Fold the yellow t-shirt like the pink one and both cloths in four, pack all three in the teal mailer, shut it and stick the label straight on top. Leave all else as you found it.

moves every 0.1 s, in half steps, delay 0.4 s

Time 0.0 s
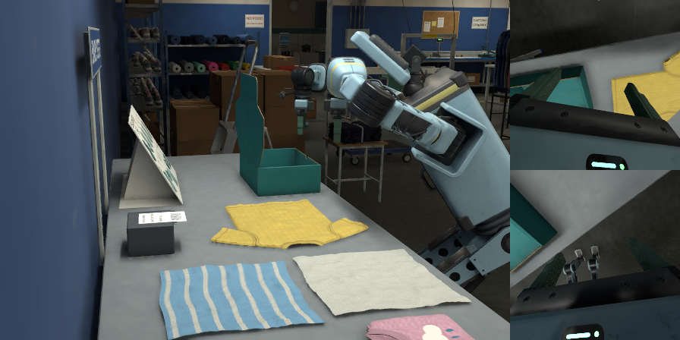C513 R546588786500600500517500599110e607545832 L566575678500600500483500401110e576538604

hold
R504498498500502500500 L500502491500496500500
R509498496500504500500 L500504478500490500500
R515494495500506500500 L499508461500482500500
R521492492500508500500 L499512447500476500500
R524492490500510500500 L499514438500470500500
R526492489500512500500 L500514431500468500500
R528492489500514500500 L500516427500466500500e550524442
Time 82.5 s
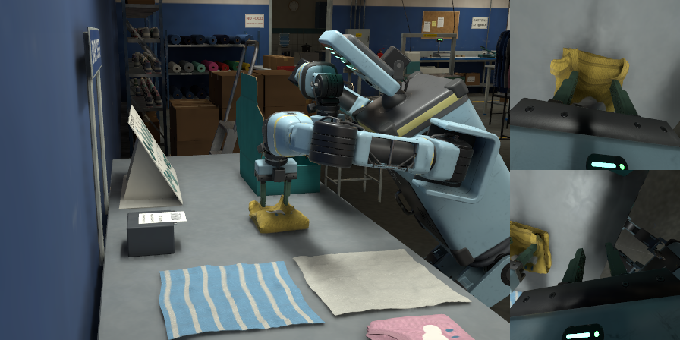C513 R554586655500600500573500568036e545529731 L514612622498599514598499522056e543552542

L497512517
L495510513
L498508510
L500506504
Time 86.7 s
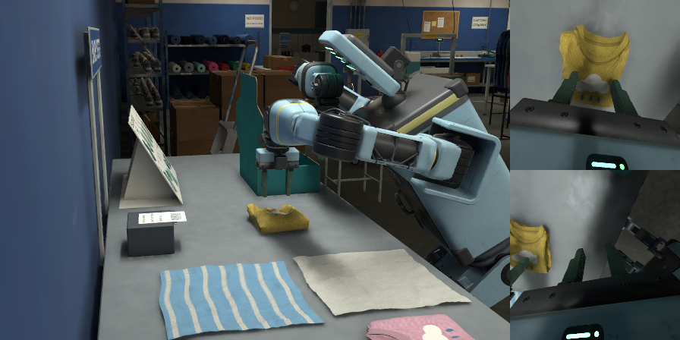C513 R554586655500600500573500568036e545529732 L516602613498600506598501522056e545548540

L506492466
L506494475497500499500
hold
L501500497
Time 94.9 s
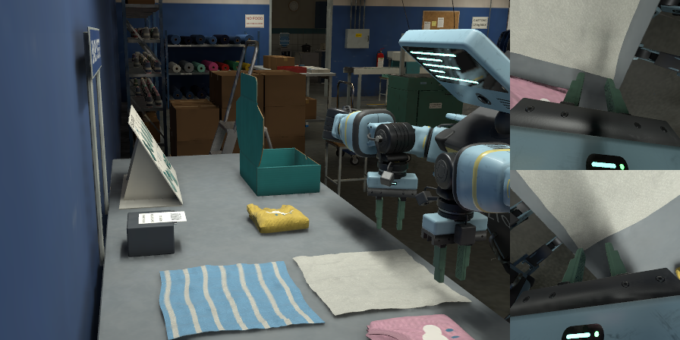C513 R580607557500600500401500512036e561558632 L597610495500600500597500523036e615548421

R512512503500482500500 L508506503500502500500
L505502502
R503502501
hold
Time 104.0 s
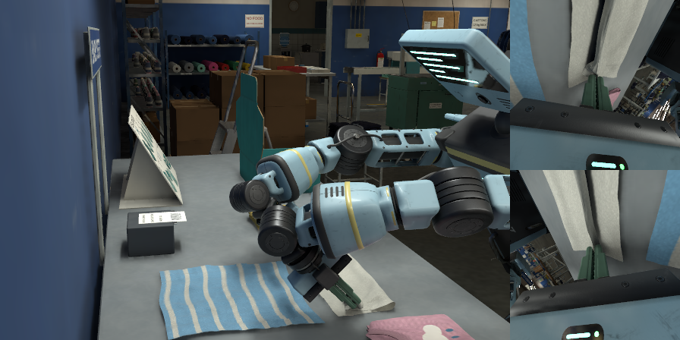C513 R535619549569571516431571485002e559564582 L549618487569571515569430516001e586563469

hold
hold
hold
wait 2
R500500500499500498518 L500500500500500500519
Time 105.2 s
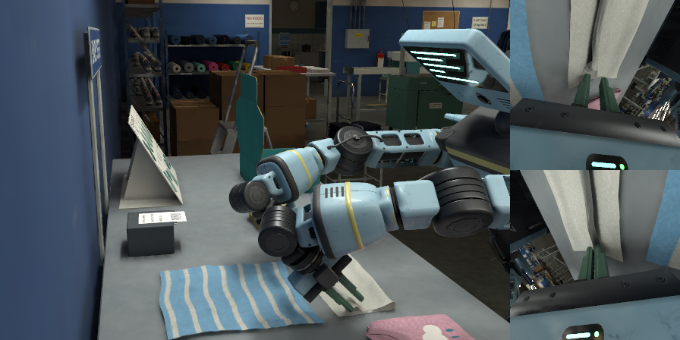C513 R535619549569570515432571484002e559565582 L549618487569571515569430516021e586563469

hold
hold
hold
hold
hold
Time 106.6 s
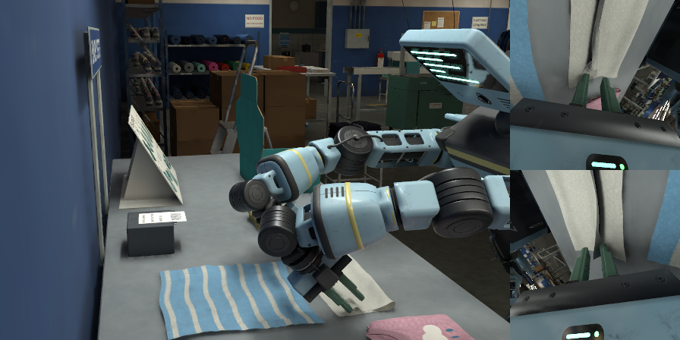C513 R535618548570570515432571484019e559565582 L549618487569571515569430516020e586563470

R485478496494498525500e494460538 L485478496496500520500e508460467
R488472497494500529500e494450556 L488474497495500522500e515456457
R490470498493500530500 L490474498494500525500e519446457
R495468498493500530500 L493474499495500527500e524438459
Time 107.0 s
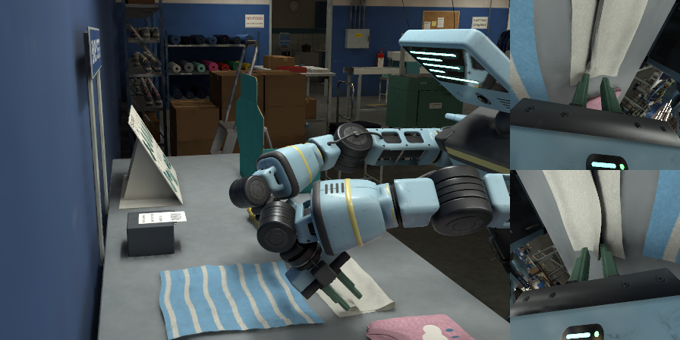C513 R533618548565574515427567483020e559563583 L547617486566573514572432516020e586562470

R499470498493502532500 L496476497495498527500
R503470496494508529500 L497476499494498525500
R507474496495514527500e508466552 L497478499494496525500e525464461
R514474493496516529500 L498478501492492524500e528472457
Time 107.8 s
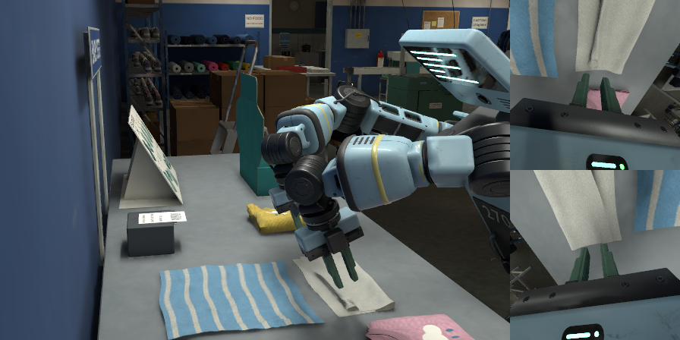C513 R531606547528596506405528485020e561541604 L544606486534594508591465523020e595541454

R532486489497512517500e506492522 L505484502494490519500e522484476
R527490491498510514500e506492513 L505486502495492513500e517484485
R519492493498506510500 L505490502496494511500e512492488
R510496497 L503494501
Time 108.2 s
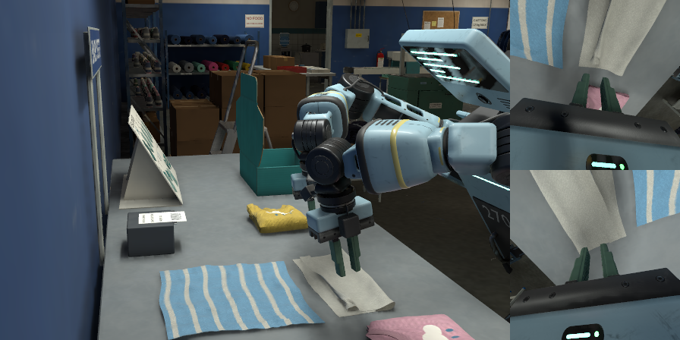C513 R538601544509600502400509497020e564534612 L545601486517598504593482533020e600535446

hold
R500502500500500500500
hold
hold
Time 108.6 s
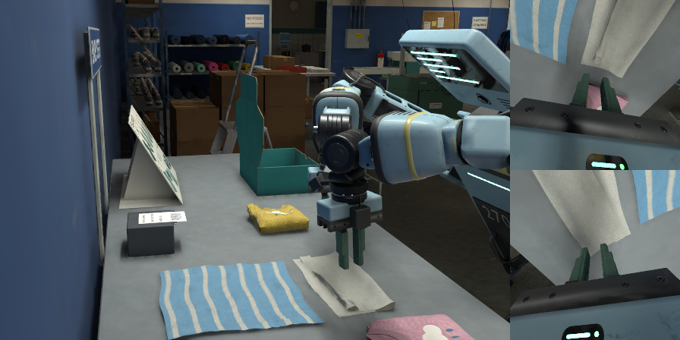C513 R543599542500600500400500503020e565532615 L546598487507600502592493538020e604532442

R494506501500496500495 L504508505500502500494
R487514502500492500500 L508516512499506503500
R482524504500488500500 L511522517499508503500
R478530506500484500500 L514528520500510504500
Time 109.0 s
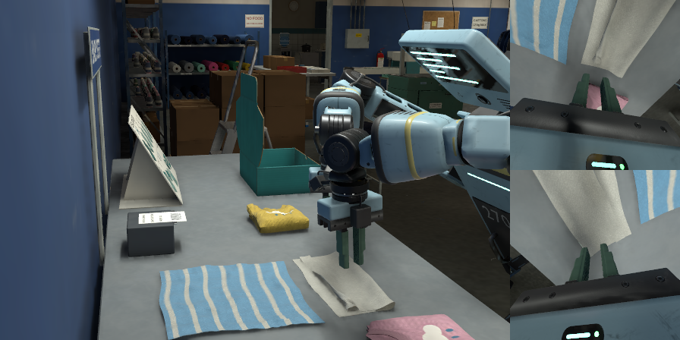C513 R544599542500600500400500503020e565532615 L546598486507600502592493539020e605532442

R477536507500482500500 L515536522500512504500
R478542504500480500500 L512542521500514504500
R484546503500480500500e490524498 L509548518498514505500
R488546503500482500500e491522495 L506550513499514507500
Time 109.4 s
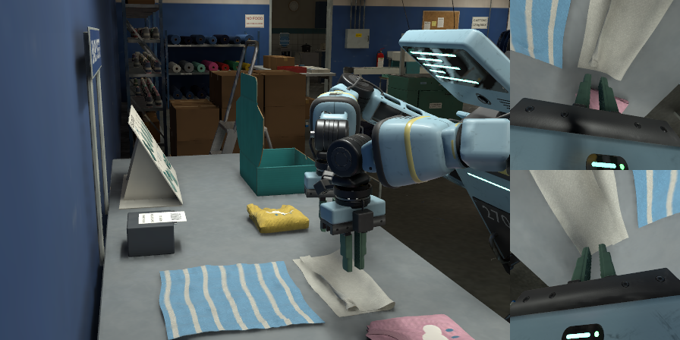C513 R541603543500600500400500496015e564534615 L548602489505600501594495535014e604533442

R492544502500490500500e492522497 L504544507
R496540500500496500500e494518496 L501540502
R498532501 L500534500
R500524500 L500526500
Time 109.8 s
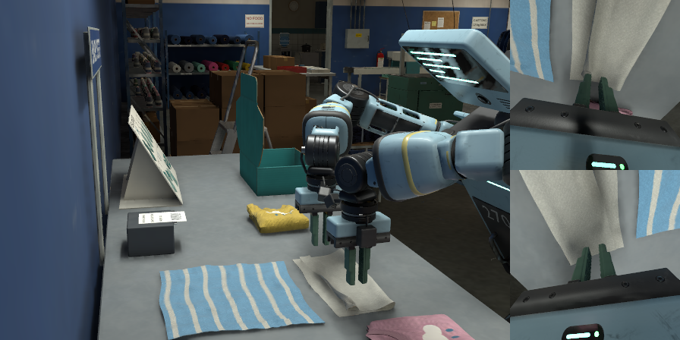C513 R536612544500600500402500481015e562540615 L551611493501600500597499525014e603535442

R500512500 L500512500500502500500
R500504500
L500500500500500500500
hold
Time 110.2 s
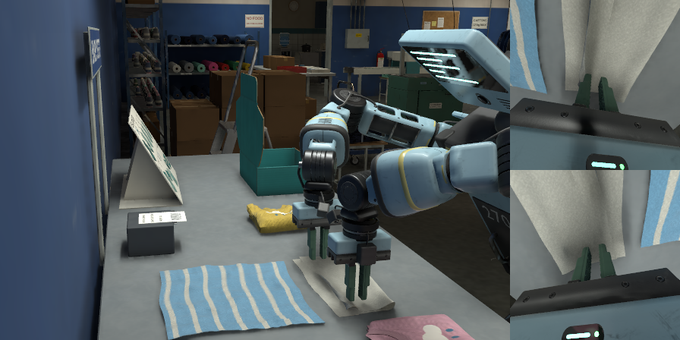C513 R535620544500600500402500478015e560544614 L551619494500600500597500523014e601539442

hold
R500500500 L500502500
R500502500
R500504500 L500504500
R500504500 L500504500
R500504500 L500504500
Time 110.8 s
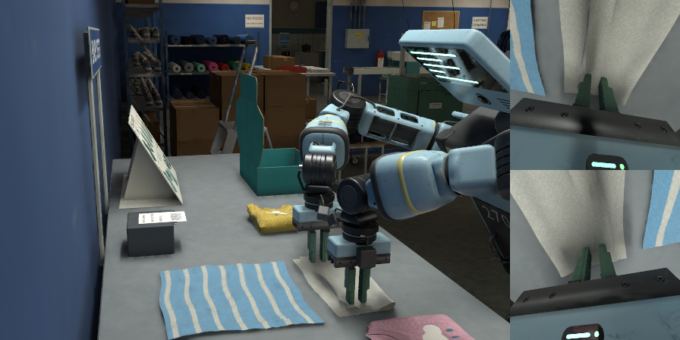C513 R535621544500600500402500478015e560545614 L551621494500600500598500522014e601540442

R500504500 L502504499
R500504500 L502504499
R502506499 L500504500
L500504500
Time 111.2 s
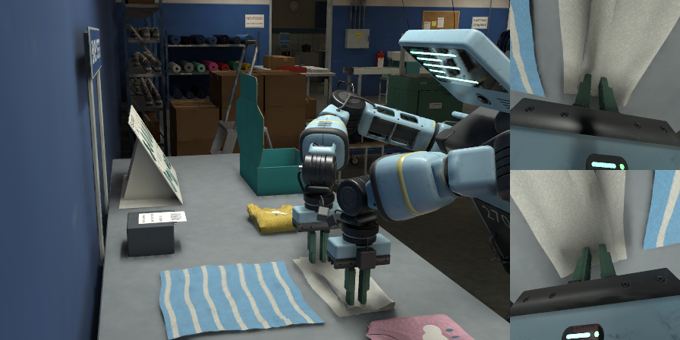C513 R535622544500600500402500478015e560545614 L551621494500600500598500522014e601540442

R500504500 L500504500
hold
hold
R500504500500500500517 L500504500500500500517
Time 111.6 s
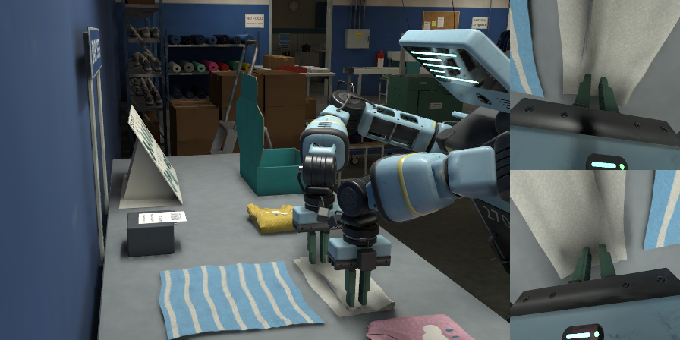C513 R535622544500600500402500478015e560545614 L551622494500600500597500522015e601541442

hold
hold
hold
hold
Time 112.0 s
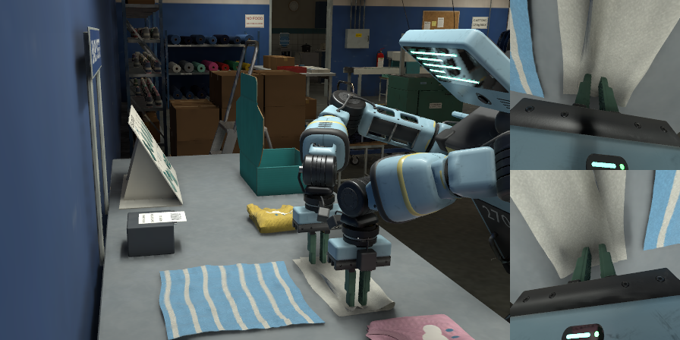C513 R535622544500600500402500478015e560545614 L551622494500600500597500522015e601541442

hold
R500504500499500498517 L498504501502500499518
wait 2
R498504501 L499502498
hold
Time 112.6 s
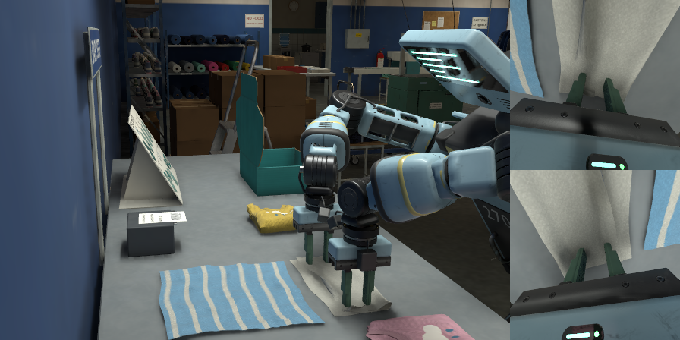C513 R536622544499600500402499478032e560545614 L551622494500600500597501522031e601541442

hold
hold
R500504500502500499517 L500504500499500498517
hold
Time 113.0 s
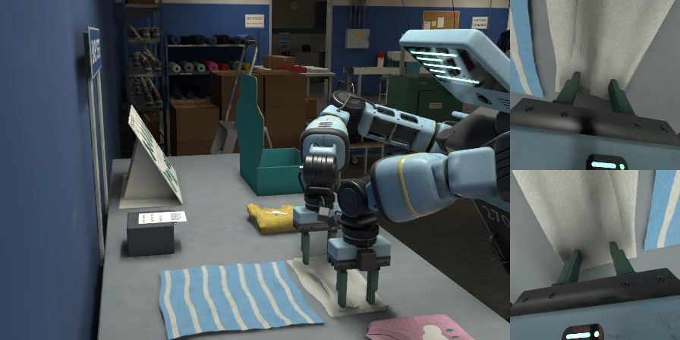C513 R536622544500600500402500478049e560545614 L551622494500600500597500522049e601541441

hold
L500504500500500500500
hold
hold
hold
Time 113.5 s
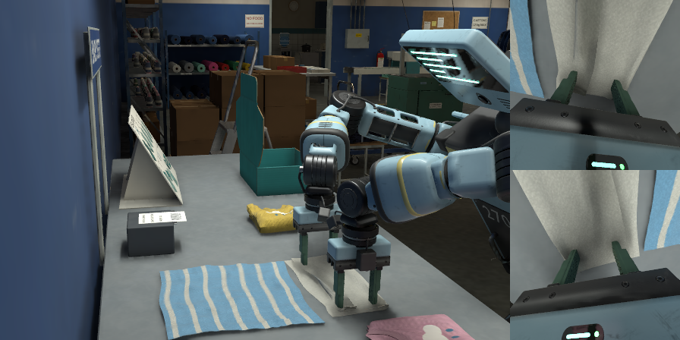C513 R536622544500600500402500478064e560545614 L551622494500600500597500522065e600541442

R499488503 L502488499
R499476503 L502474499
R500480500499500498500 L500478500
hold
R500500500 L498498501
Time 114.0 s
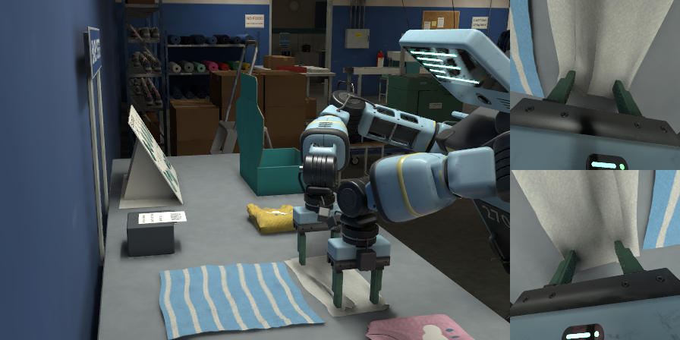C513 R536622544500600500402500478065e560545614 L551622494500600500597500522065e600541442

hold
L500500500
hold
hold
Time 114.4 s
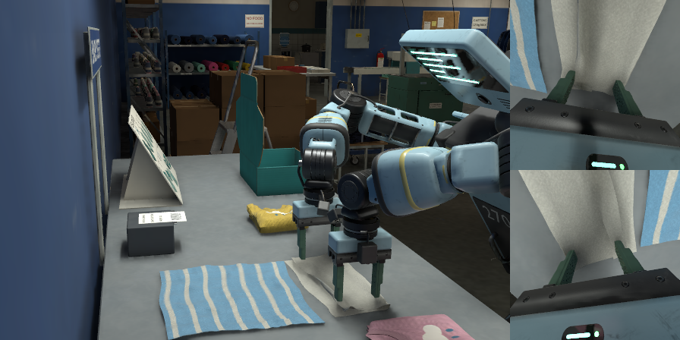C513 R536619544501600500402501478066e560544614 L551618494500600500598500522066e601539441

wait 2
R494502501500500504460 L506502499499500503460
R487504500497500508460 L511504499499500507460
R487504500496500511460 L513504500498500510460
R487504500498500510462 L512504501497500508464
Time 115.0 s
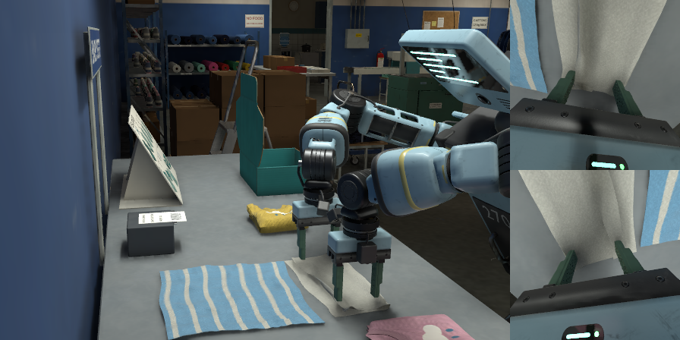C513 R536619544501600500402501478066e560544614 L551618494500600500598500522066e601539441

R491502500 L506502499
hold
L500500500
hold
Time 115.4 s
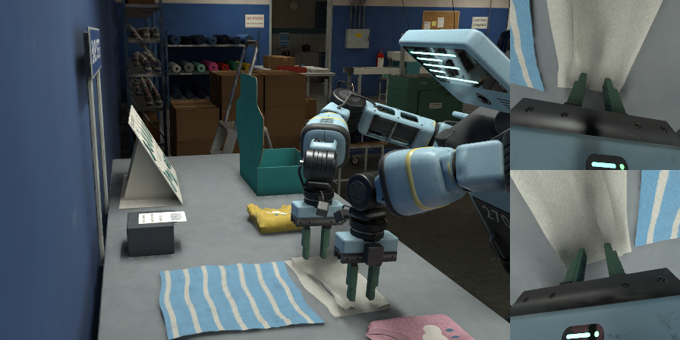C513 R533619544495600499403494478025e560544615 L553619494495600499597505522022e603538440

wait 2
R500504500 L502504499
R500508500 L503508501501500502500
R503510501 L503510501
R503510501498502501500 L503510501
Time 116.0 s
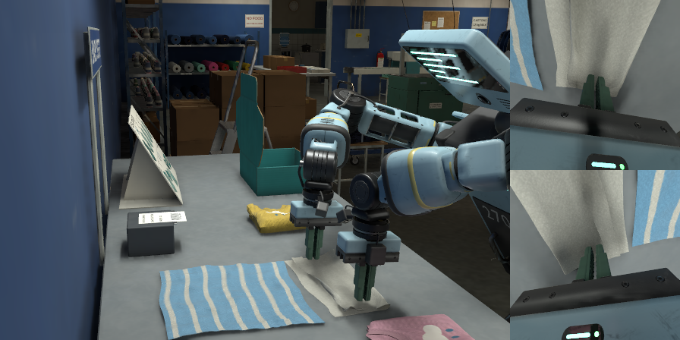C513 R532619544493600499403493478006e560544615 L554619494494600498597506522005e603537440

R500508500 L502510499
R500506500 L502506499
R500504500 L502504499
R500504500 L500504500
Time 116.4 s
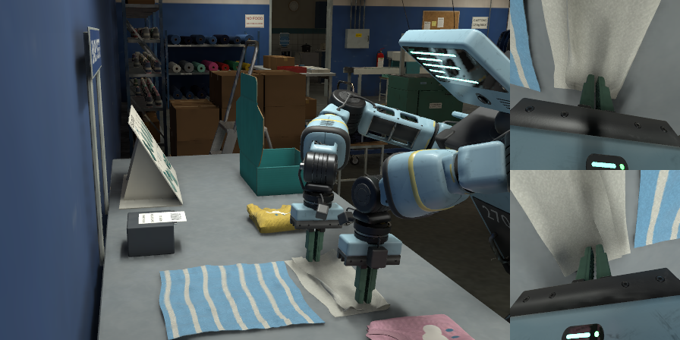C513 R533621544493600499403493478006e560545615 L554621494493600499597507522005e603538439

hold
hold
hold
hold
hold
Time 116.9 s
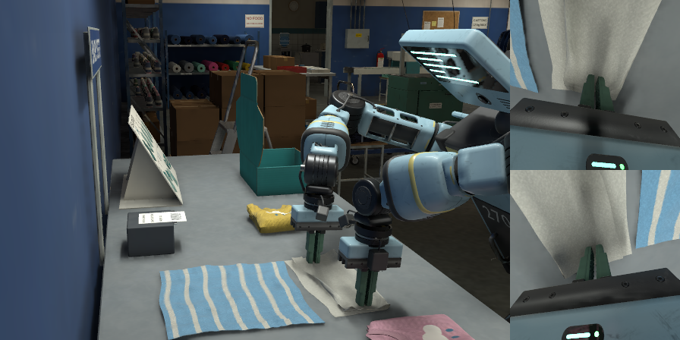C513 R533622544493600498403493479006e560545615 L554622494493600499597507522005e603539439

hold
hold
L500502500
hold
R500502500 L500504500
hold
hold
R500504500500500500512 L500504500500500500513
L500502500
hold
R500504500
L500504500
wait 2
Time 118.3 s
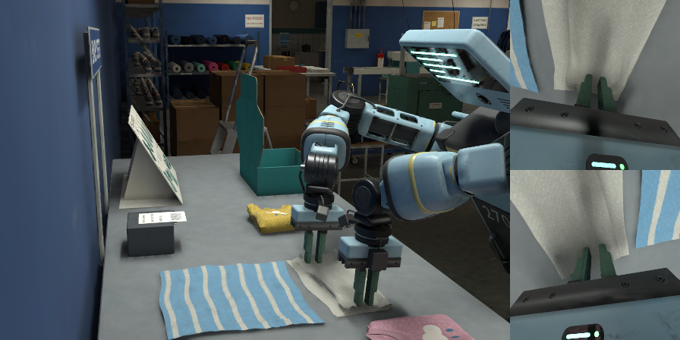C513 R533622544493600498403493479018e560545615 L554622494493600499597507522018e603539439

R500502500500500500512 L500504500500500500512
R500504500
hold
L502504499
R501504502
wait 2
